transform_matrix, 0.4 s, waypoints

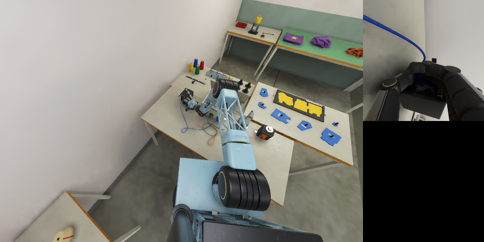R 907 264 62, 68 69 -25, 19 16 97, 10, tips 0 -26 181, 30 -19 147, 0 7 172, -30 126 155. Base. Camera 9 210 1063, 53 5 -85, 9 -100 0
matrix: -0.710 0.189 0.678 0.907 0.704 0.160 0.692 0.264 0.022 0.969 -0.247 0.062; gripper: 0.010; thumb: 0.000 -0.026 0.181; index: 0.030 -0.019 0.147; middle: 0.000 0.007 0.172; ring: -0.030 0.126 0.155
base: 0.000 0.000 0.000

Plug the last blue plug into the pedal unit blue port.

matrix: -0.710 0.189 0.678 0.884 0.704 0.160 0.692 0.277 0.022 0.969 -0.246 0.062; gripper: 0.009; thumb: 0.000 -0.024 0.181; middle: 0.000 0.007 0.173
base: 0.000 0.000 -0.001
